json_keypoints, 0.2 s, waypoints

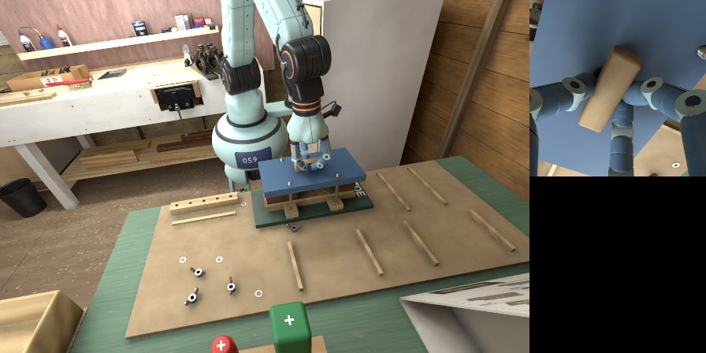R 413 127 149, -4 4 -100, 100 -5 -5, 14, tips 0 -26 147, 11 6 144, -2 6 145. Base. Camera 918 -15 522, -79 4 -61, 14 98 -11
{"arm": {"points": [418.7, 122.0, 268.7, 396.5, 127.5, 149.7, 430.4, 125.7, 148.1], "thumb": [0.0, -26.4, 146.9], "index": [11.3, 5.6, 143.6], "middle": [-1.5, 5.7, 145.0]}, "base": [0.0, 0.0, 0.000]}

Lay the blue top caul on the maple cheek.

{"arm": {"points": [418.1, 121.6, 261.3, 403.4, 127.2, 141.9, 423.4, 126.1, 141.1], "thumb": [0.0, -6.0, 137.9], "index": [9.3, -2.4, 140.6], "middle": [3.5, -11.5, 136.9]}, "base": [0.0, 0.2, 0.000]}
